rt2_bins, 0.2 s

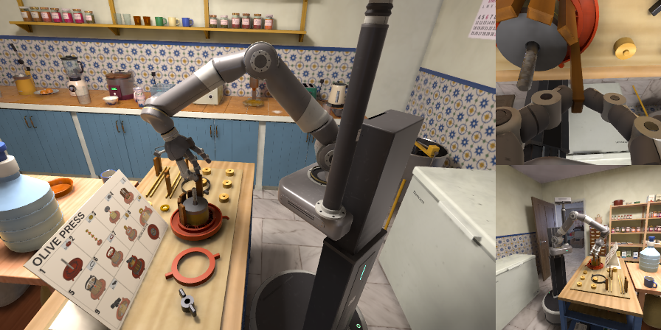R 426 347 226, -24 -34 -91, 71 -70 8, 6, tips 0 -16 175, 30 95 176, 0 13 177, -30 94 176. Base. Camera -356 738 758, 66 -56 -49, -63 -77 3

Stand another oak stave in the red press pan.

0 128 128 108 128 128 128 255 128 128 128 128 128 128 128 128 128 128 128 128 128 128 128
